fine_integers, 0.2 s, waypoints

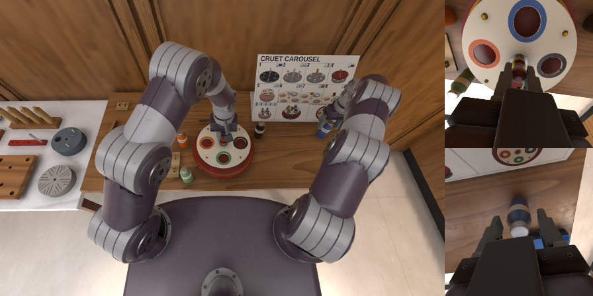R 522 -468 80, 1 0 -100, 1 -100 0, 62. L 428 -7 139, -1 0 -100, -1 -100 0, 25. Base. Head 0 62. Camera 9 -3 840, 47 0 -88, 0 -100 0
52224,-46844,7955,31371,123,164,6218,42808,-711,13865,-31395,97,191,2481,0,0,0,-11,10827

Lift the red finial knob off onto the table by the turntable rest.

52114,-46670,13317,31383,-14,151,6218,44187,667,15093,-31388,96,182,2118,0,-9,0,-14,10827
